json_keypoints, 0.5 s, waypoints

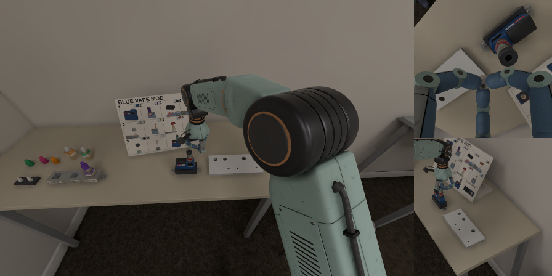R 507 224 1011, -1 0 -100, 93 36 -1, 8, tips 0 -11 132, 11 6 132, -10 6 132. Camera 57 207 1498, 73 -3 -69, -4 -100 0
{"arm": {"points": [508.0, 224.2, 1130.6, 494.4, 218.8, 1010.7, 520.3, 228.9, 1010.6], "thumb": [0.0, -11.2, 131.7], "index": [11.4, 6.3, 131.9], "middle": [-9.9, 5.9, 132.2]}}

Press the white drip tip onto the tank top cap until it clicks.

{"arm": {"points": [510.3, 266.8, 1127.8, 500.2, 263.2, 1007.8, 518.8, 270.5, 1007.7], "thumb": [0.0, -2.9, 125.9], "index": [-0.6, 0.2, 122.1], "middle": [2.1, -1.4, 122.0]}}
